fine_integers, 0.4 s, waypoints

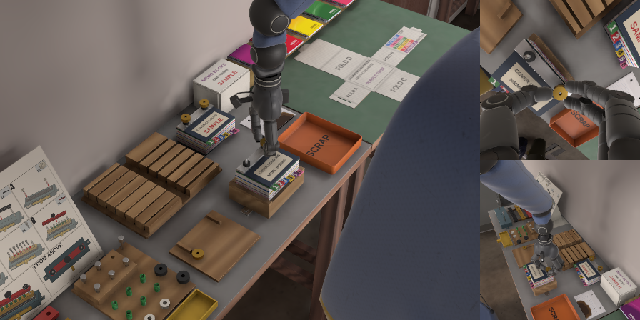R 703 -157 909, 0 0 -100, 90 -44 0, 18, tips 0 -24 159, 15 17 160, -15 17 160. Base. Camera -295 657 2028, 59 -44 -67, -59 -81 0
70273,-15701,90908,-26687,-16568,51,1795,0,-2351,15911,1517,1698,16012,-1517,1692,16037,0,0,0

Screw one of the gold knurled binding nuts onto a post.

70266,-15651,90867,-26701,-16543,69,0,0,-744,14994,1517,517,15362,-1517,531,15380,2,-8,-6
